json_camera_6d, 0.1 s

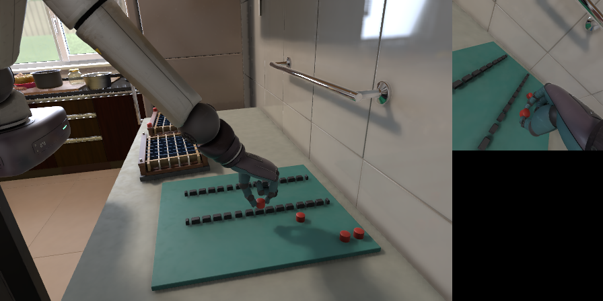R 76 113 642, 9 91 40, 97 -18 17, 6, tips 15 33 124, 16 63 125, 7 44 70, -9 40 63, -19 37 58. Base. Camera 437, -6 -92 -40
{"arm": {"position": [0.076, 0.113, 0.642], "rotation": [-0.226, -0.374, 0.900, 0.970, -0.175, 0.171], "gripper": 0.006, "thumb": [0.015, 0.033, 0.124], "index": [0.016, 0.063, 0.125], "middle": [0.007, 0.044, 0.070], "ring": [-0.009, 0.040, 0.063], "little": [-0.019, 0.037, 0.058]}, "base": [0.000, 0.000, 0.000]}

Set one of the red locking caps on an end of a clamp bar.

{"arm": {"position": [0.056, 0.061, 0.672], "rotation": [-0.226, -0.374, 0.899, 0.970, -0.173, 0.171], "gripper": 0.000, "thumb": [0.016, 0.045, 0.120], "index": [0.017, 0.053, 0.122], "middle": [0.007, 0.044, 0.070], "ring": [-0.010, 0.040, 0.062], "little": [-0.019, 0.037, 0.058]}, "base": [0.000, 0.000, 0.000]}
